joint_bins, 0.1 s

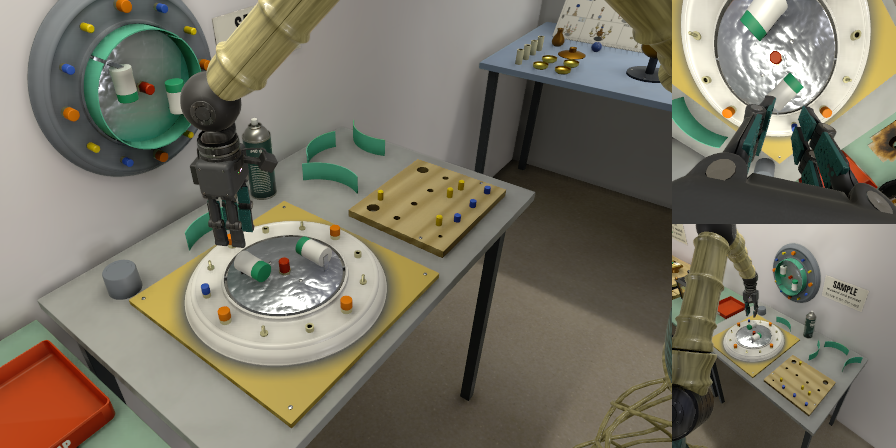R joints 134 0 0 89 1 -45 6, 835 -217 148, -1 1 -100, 10 99 0, 33. Torso joints 630. Base. Camera 577 495 691, 9 -80 -59, -100 -9 -3

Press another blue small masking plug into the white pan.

135 131 126 140 127 134 126 76 128 128 128 128
